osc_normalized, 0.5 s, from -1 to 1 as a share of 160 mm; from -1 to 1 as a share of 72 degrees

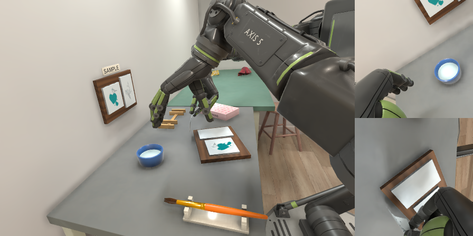R 494 -61 102, 54 61 -58, -73 0 -68, 0, tips 14 40 125, 17 52 126, 6 44 71, -10 40 63, -21 39 57. L 498 162 172, 0 0 -100, -100 0 0, 96, tips 15 12 123, 21 -106 124, 4 -106 125, -13 -107 122, -28 -104 102. Base. Camera 433 568 341, 18 -91 -38, -98 -15 -11

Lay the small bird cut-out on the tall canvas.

[-0.009, 0.022, -0.001, -0.002, -0.003, 0.033, 0.99, 0.000, 0.000, 0.000, 0.000, 0.000, 0.000, 0.000, 0.000, 0.000, 0.000, 0.000, 0.000, 0.000, 0.000, 0.000, 0.000, 0.000, 0.000, 0.000, 0.000, 0.000, -1.00, 0.000, 0.000, 0.000, 0.000, 0.000, 0.000, 0.000, 0.000, 0.000, 0.000, 0.000, 0.000, 0.000, 0.000, 0.000, 0.000, 0.000, 0.000]
